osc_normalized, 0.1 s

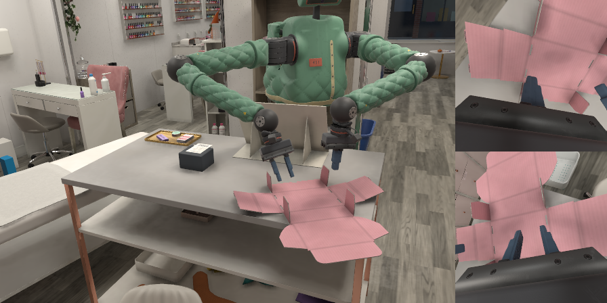R 803 -481 106, 50 15 -85, -4 -98 -20, 36. L 812 -292 119, 0 -8 -100, -10 -99 8, 0. Base. Camera 1911 -952 671, -91 22 -36, 25 97 -4

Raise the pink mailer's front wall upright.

[-0.127, -0.014, 0.017, -0.045, -0.092, -0.031, 0.35, -0.020, 0.015, 0.008, 0.000, 0.000, 0.000, 0.99, 0.000, 0.000, 0.000]
